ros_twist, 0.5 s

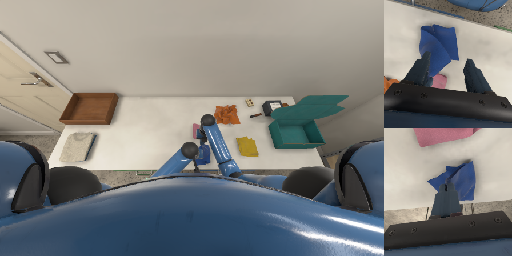R 395 -66 107, -14 8 -99, 0 -100 -8, 2. L 289 -24 140, 13 -14 -98, -3 99 -15, 64. Base. Head 0 63. Camera 94 -1 902, 46 0 -89, 0 -100 0

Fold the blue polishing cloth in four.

right_twist: {linear: {x: 0.000, y: 0.000, z: 0.000}, angular: {x: 0.00, y: 0.00, z: 0.00}}
right_gripper: {position: 0.000}
left_twist: {linear: {x: 0.022, y: 0.052, z: -0.009}, angular: {x: -0.55, y: 0.13, z: 0.06}}
left_gripper: {position: 0.061}
cmd_vel: {linear: {x: 0.000, y: 0.000}, angular: {z: 0.000}}
head: {pan: 0.00, tilt: 0.00}
